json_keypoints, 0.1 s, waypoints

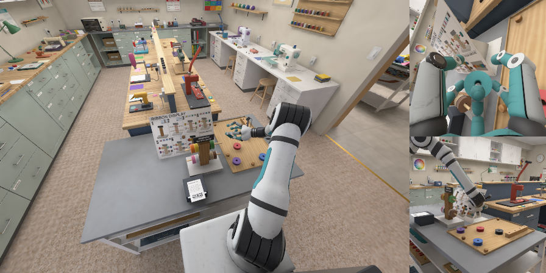R 652 -198 158, 60 70 -39, -51 -5 -86, 57, tips 0 -53 147, 50 -17 147, 21 29 148, 13 -17 94, -33 -10 148. Base. Camera 20 162 844, 67 -20 -71, -28 -96 0
{"arm": {"points": [580.2, -281.6, 204.7, 671.7, -196.1, 190.7, 632.4, -199.6, 124.5], "thumb": [0.0, -53.0, 146.9], "index": [50.3, -16.6, 146.6], "middle": [20.5, 29.0, 147.7], "ring": [12.5, -17.0, 93.6], "little": [-33.2, -10.3, 147.5]}, "base": [0.0, 0.0, 0.000]}

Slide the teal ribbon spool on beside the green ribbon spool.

{"arm": {"points": [539.1, -272.9, 216.8, 633.7, -195.3, 197.4, 595.9, -186.2, 148.9], "thumb": [0.0, -53.4, 147.1], "index": [50.6, -16.6, 146.6], "middle": [16.1, 24.3, 145.9], "ring": [12.6, -17.0, 93.3], "little": [-27.0, -7.0, 145.5]}, "base": [-0.1, 0.5, 0.000]}
